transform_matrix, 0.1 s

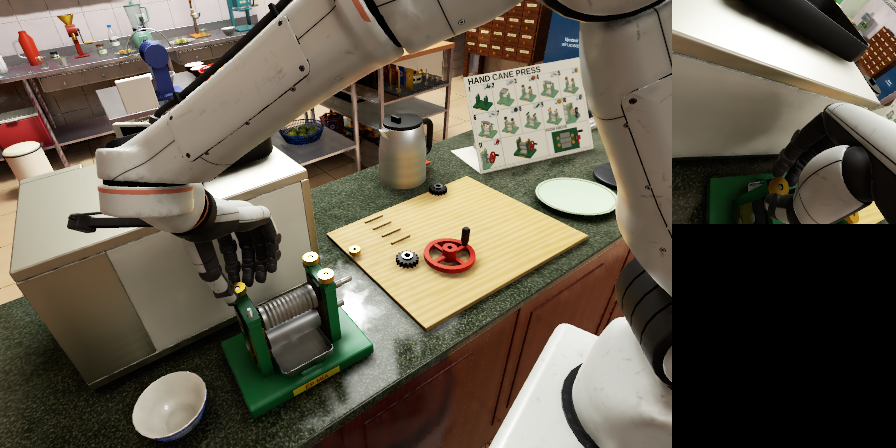R 604 179 188, -5 -1 -100, 58 -81 -2, 21, tips 21 45 177, 30 87 178, 6 87 178, -18 87 173, -40 90 155. Base. Camera 124 412 626, 58 -59 -56, -75 -66 -9
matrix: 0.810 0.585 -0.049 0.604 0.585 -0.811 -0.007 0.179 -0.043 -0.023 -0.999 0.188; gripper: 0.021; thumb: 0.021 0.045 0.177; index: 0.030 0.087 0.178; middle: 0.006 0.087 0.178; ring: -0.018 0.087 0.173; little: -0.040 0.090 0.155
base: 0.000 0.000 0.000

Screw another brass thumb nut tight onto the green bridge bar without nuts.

matrix: 0.810 0.585 -0.048 0.604 0.585 -0.811 -0.007 0.178 -0.043 -0.023 -0.999 0.187; gripper: 0.005; thumb: 0.021 0.047 0.176; index: 0.030 0.084 0.178; middle: 0.006 0.084 0.178; ring: -0.018 0.082 0.173; little: -0.040 0.085 0.155
